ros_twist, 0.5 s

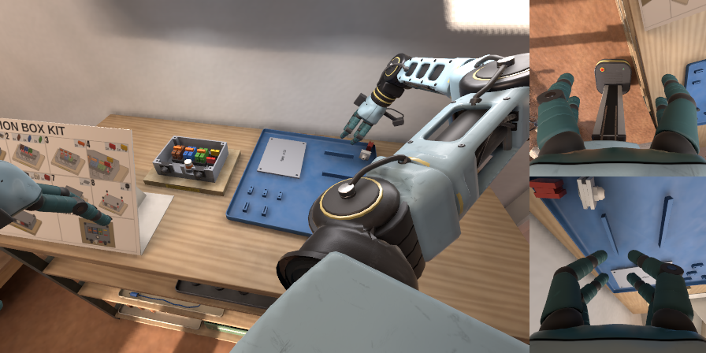R 178 -742 111, 34 3 -94, -6 100 1, 26, tips 19 -21 131, 19 21 131, -19 21 131, -19 -22 131. L 408 -53 266, 0 0 -100, 0 -100 0, 112, tips 19 66 131, 19 -66 131, -19 -66 131, -19 66 131. Base. Head -59 45. Camera 94 -73 543, 36 -60 -71, -86 -51 0

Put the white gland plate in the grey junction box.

right_twist: {linear: {x: -0.069, y: -0.057, z: -0.071}, angular: {x: 0.01, y: 0.00, z: -0.03}}
right_gripper: {position: 0.026}
right_thumb: {thumb_x: 0.000, thumb_y: 0.000, thumb_z: 0.000}
right_index: {index_x: 0.000, index_y: 0.000, index_z: 0.000}
right_middle: {middle_x: 0.000, middle_y: 0.000, middle_z: 0.000}
right_ring: {ring_x: 0.000, ring_y: 0.000, ring_z: 0.000}
left_twist: {linear: {x: 0.000, y: -0.001, z: 0.000}, angular: {x: 0.00, y: 0.00, z: 0.00}}
left_gripper: {position: 0.112}
left_thumb: {thumb_x: 0.000, thumb_y: 0.000, thumb_z: 0.000}
left_index: {index_x: 0.000, index_y: 0.000, index_z: 0.000}
left_middle: {middle_x: 0.000, middle_y: 0.000, middle_z: 0.000}
left_ring: {ring_x: 0.000, ring_y: 0.000, ring_z: 0.000}
cmd_vel: {linear: {x: 0.000, y: 0.000}, angular: {z: 0.000}}
head: {pan: 0.00, tilt: 0.00}
